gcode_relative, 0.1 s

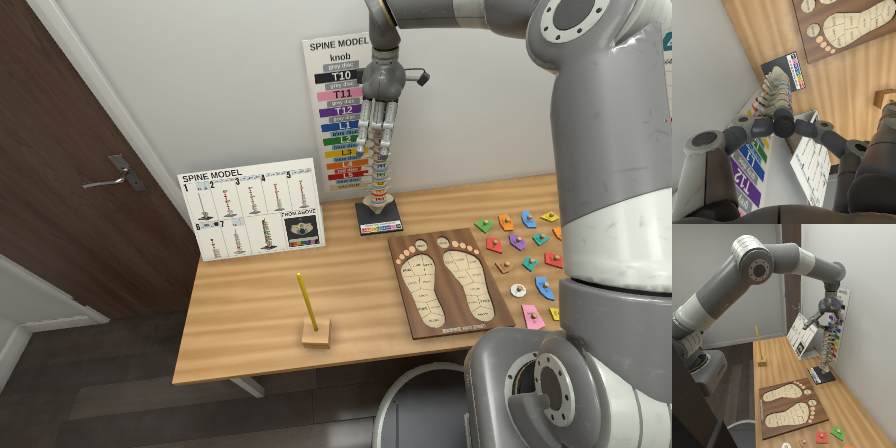R 320 -626 374, 0 0 -100, 17 99 0, 23, tips 0 -24 159, 30 124 157, 0 22 161, -30 120 161. Base. Camera 310 97 858, 14 -62 -77, -99 -13 -8

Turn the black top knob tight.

G91 G1 X0.0 Y-0.1 Z0.5 A0.0 B0.0 C-2.9 S10.3
M100 (thumb) 0.0 1.7 -0.9
M100 (index) 0.0 -3.8 3.0
M100 (middle) 0.0 -3.2 -0.9
M100 (ring) 0.0 -3.7 3.1
